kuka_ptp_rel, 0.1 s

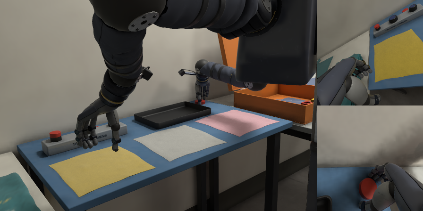R joints 23 25 15 68 -8 -69 43, 550 -581 15, 1 -1 -100, 47 -88 2, 68, tips 15 7 125, 21 89 126, 4 90 125, -12 92 122, -28 93 107. L joints -18 96 -13 138 29 -48 76, 385 327 143, 0 0 -100, -100 0 0, 57, tips 15 -10 124, 21 -83 126, 4 -83 125, -13 -83 122, -28 -85 109. Torso joints 753. Base. Camera -149 879 441, 53 -81 -26, -84 -53 -6

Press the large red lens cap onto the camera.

R: GRIP(73.0)
L: PTP_REL {A1 0.05, A2 0.07, A3 -0.09, A4 0.03, A5 -0.06, A6 0.03, A7 0.10}
L: GRIP(57.2)
